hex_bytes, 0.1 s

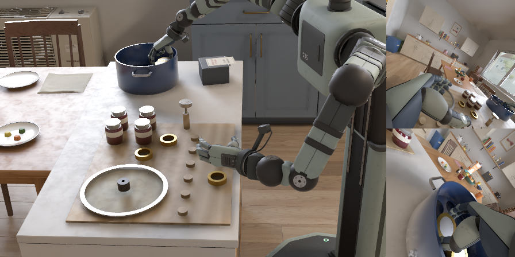R -164 890 2112, -1 100 1, -100 -1 -6, 50, tips 13 9 104, 20 71 105, 6 72 105, -8 36 47. L 28 739 1237, -11 15 98, 99 0 11, 71, tips 12 2 104, 17 -81 105, 4 -81 105, -11 -81 102. Base. Camera 1792, -2 49 87, 100 5 0

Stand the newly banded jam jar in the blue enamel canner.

7FE7FE8368008008009248008008008008008008008008008008008008008008008008008001F8800800800800800800800800800800800800800800800
